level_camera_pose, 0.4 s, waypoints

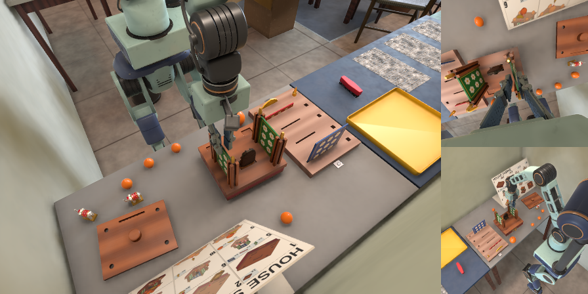R -12 471 345, 0 100 0, -88 0 -48, 15. Base. Camera 629, -3 81 58, 100 4 0
R497618336500600500412500452015 B500500500

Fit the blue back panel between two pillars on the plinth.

R500607337500600500416500446018
